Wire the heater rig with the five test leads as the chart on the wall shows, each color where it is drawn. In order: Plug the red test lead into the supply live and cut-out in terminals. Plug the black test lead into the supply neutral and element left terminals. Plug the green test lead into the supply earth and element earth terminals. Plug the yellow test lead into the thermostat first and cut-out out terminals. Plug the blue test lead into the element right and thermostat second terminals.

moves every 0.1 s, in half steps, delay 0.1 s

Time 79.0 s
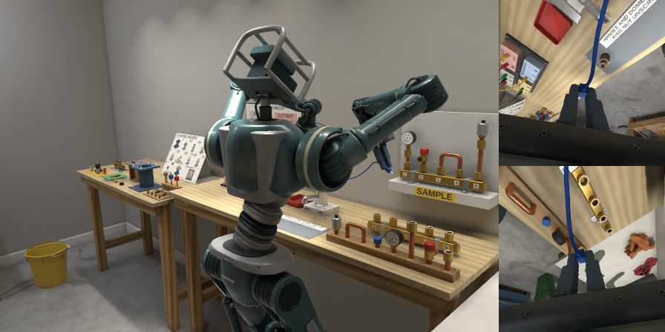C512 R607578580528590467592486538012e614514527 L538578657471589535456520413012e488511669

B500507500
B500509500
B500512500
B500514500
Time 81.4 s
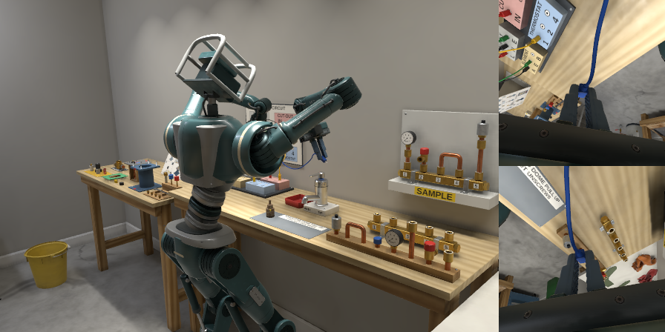C512 R559578631528590467591486538012e567514579 L490578708471589535456520412012e441511720

B499541501
B500541500
B500540500
B499540500
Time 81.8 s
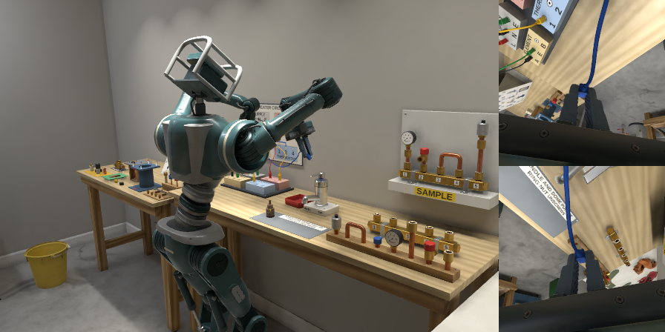C512 R548578645528590467591486538012e556514592 L479578722471589535456520412012e429511733

B499540501
B499540501
B499539501
B499538500
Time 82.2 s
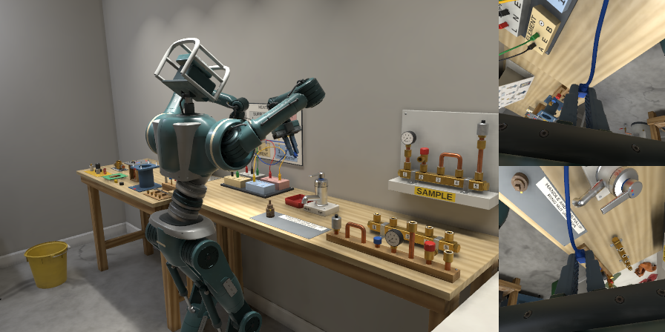C512 R536578658528590467591486539012e544514605 L466578734471589535457520412012e417511746

B500537500
R500500500 B500535500
B500534500
B499533500
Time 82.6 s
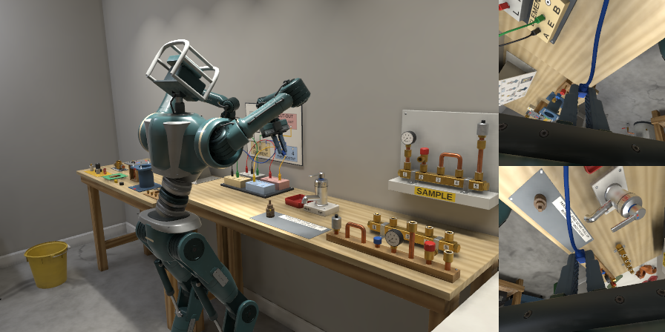C512 R525578669528590467591486539012e534514617 L456578746471589535457520412012e406511757

B499532501
B499531501
B500529500
B500527500
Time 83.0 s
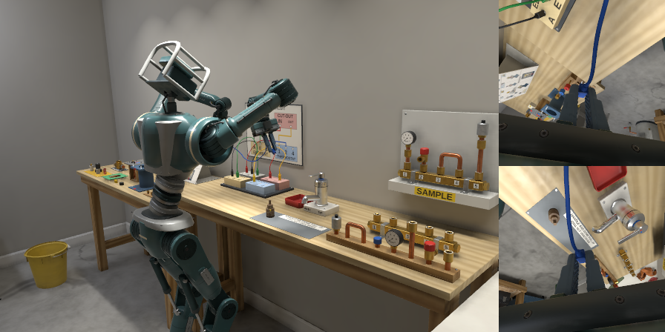C512 R516578679528590467591486539012e524514627 L447578756471589535457520412012e397511767

B500525500
B499523500
B499521500
B500519501
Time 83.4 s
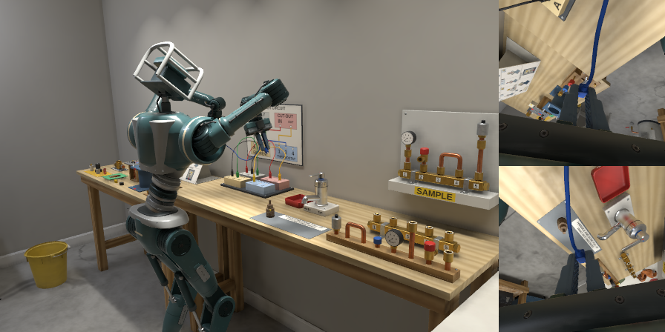C512 R509578686528590467591486539012e518514634 L440578763471589535457520412012e390511774

B500517501
B500515500
B500513500
B500511500
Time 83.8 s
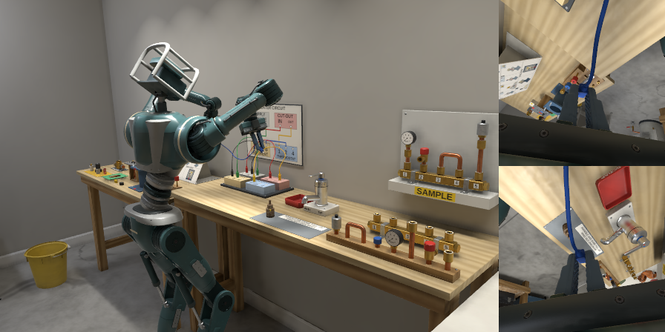C512 R505578691528590467591486539012e513514639 L435578768471589535457520412012e386511779

B500508500
B500506500
hold
hold
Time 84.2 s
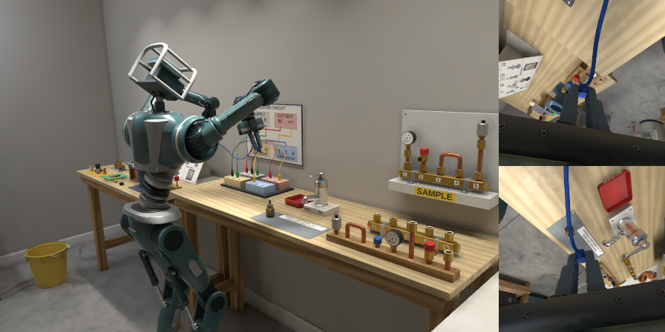C512 R503578694528590467591486539012e511514641 L434578770471589535457520412012e384511781

hold
R501500508504504501500 L508500499500494494500
R501500520510510501500 L516500503498486490500
R502502525516516503500 L520502504496480483500
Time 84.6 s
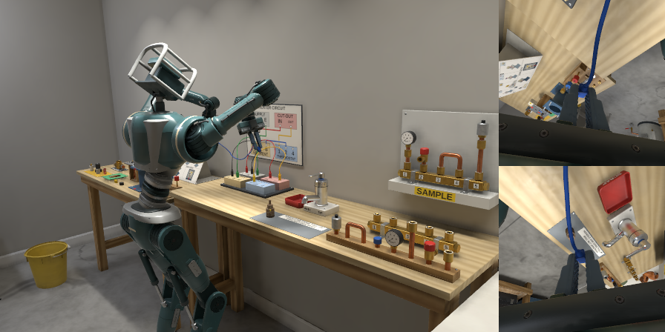C512 R503578695526591469592485535012e512514642 L435578770472590533462521410012e384511781

R502504525520522504500 L523502504497474479500
R500504527524524503500 L524502503497472476500
R502502528524522503500 L527502502498472475500
R502504531524522503500 L529504504500472473500
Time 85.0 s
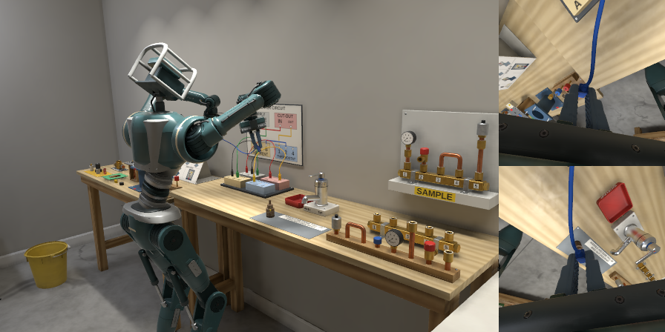C512 R503579701520596481597483517012e513516640 L441579771482595526484524404012e382512783

R501506535526522501500 L531506504500472473500
R501508538527520500500 L534508503500474473500
R501508541527520500500 L536508505502476473500
R502512547528518501500 L540510506501476472500e498498499
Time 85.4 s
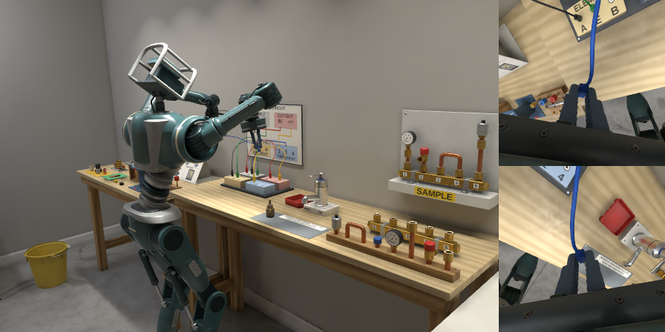C512 R504581709517598497598483498012e514517639 L448580772496597525509525404012e381513784

R502514552530516499500 L546512506502478470500e503500500
R501518554531514498500 L549516505504480469500e506504502
R501520557532512496500 L550520504503482466500
R503526561534508498500 L553524506502486464500
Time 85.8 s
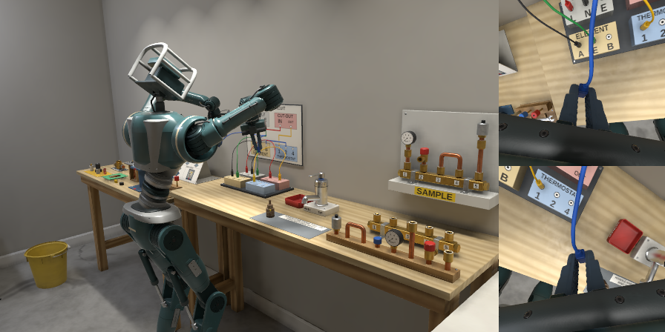C512 R504584721519597517597484483012e515520640 L458583773515595528529522407012e382514784

R503530564535506499500 L556528506502490464500
R503536564537502500500e509522508 L556534506503494463500
R503542564538498499500 L553538506502498462500
R504546559537494500500 L550544507500502460500
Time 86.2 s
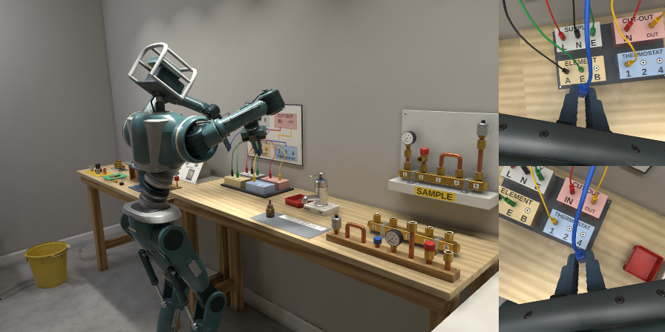C512 R504592735519589541597489477012e517525643 L470590775538587530539514409012e384519786

R502552555537490500500 L547552507499506462500
R503560551536488502500 L544558504496508462500
R503570545534488503500 L540566503495508466500e500570527
R504584538524490503500 L531582504497506476500e514572520
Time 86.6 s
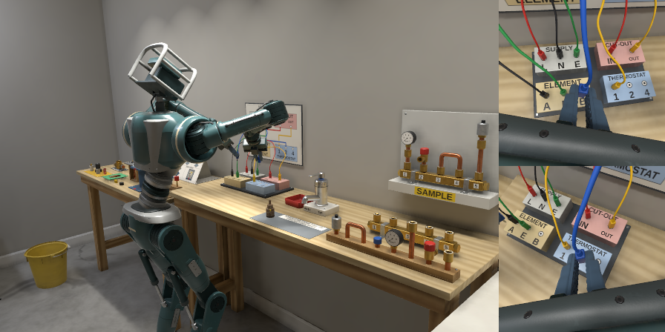C512 R504605746513576564599497483012e521538644 L480603776561574526537502407012e384532792

R503594530511494502500 L527592502498504487500
R501584520 L518582500500502494500
R502564510e501544517 L507562501e509566508
R502534501e501520508 L500532500e498542506
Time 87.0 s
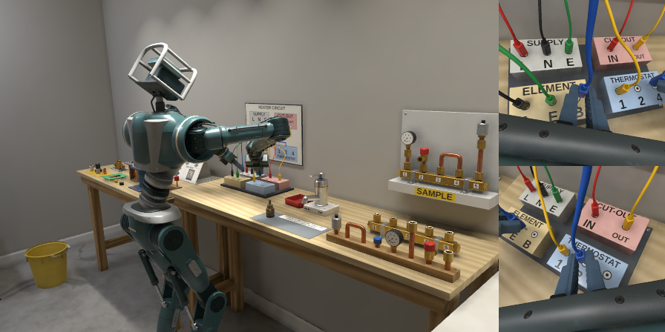C512 R504622750510572568599499486012e522552648 L484620776566571525536499407012e388547794

L499510502
hold
R500498500
hold
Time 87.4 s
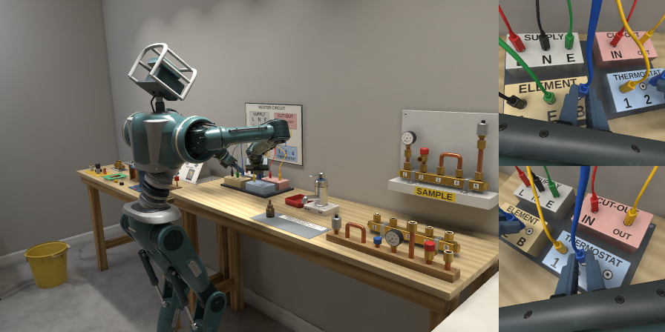C512 R504623750511572568599499486012e522552648 L484621777566571525536499407012e388549794

hold
L500500500
hold
hold
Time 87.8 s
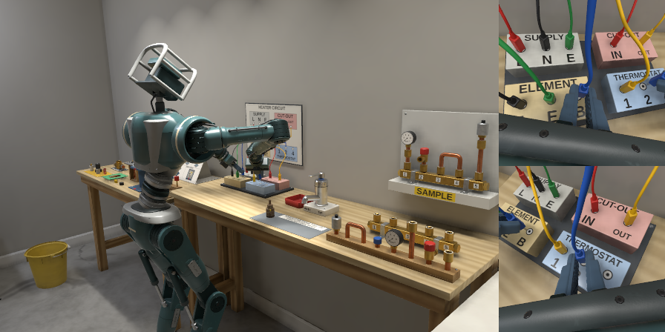C512 R504623750511572568599499486012e522552648 L484621777566571525536499407012e388549794

hold
hold
R500502500501500498500
R498504499503500500500 L497504503
R498506499504500501500 L496506505501500498500
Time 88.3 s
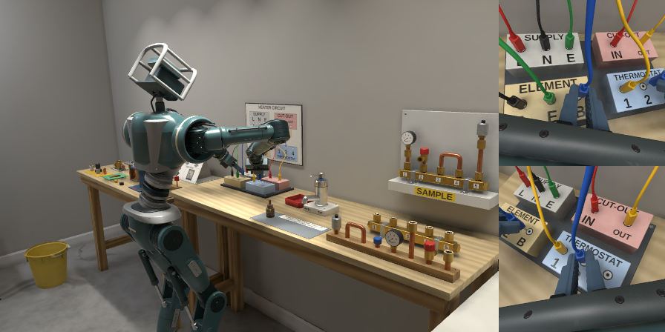C512 R504624750511572569599499486012e522553648 L483621777566571525536499407012e388549794

R500510500 L497510503
R500510503 L503510500
R500510503 L504512498
R499512502 L501512498
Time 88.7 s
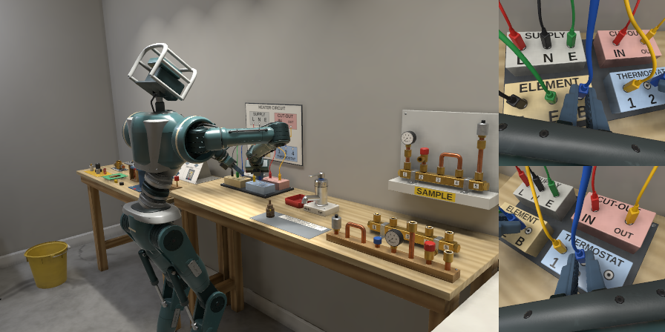C512 R504626751511571570599499486012e522556648 L484624777567570525536500407012e388551794

R498512499498500499500 L498512499499500502500
R501514498 L498512499
R500516497497500500500 L498516499
R500516497 L496520499499500504500
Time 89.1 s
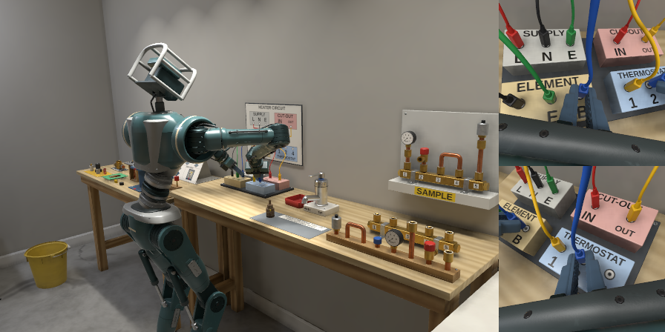C512 R504627750511571570599499486012e522557648 L484625777567570526536500407012e388552794

R500518497496500502500 L496520499
R501522496 L496522499
R500526494 L494528498498500506500
R500526494493502502500 L494530498496500507500
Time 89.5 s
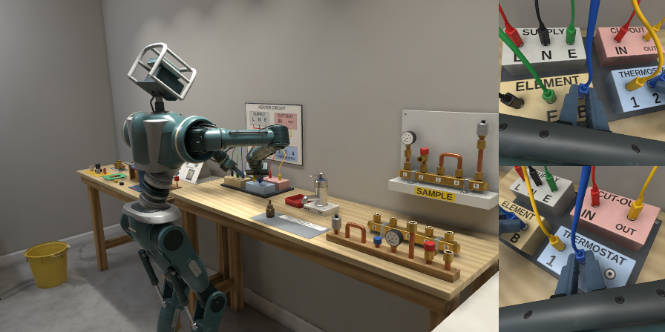C512 R504629750511571570599499486012e522559648 L483626777567569526536500407012e388553795

R500528494 L493534499
R499532492e498498511 L491540498495500509500
R499538492490500502500e498500511 L491538498e510500498
R499542492 L490542496495500512500e514502496
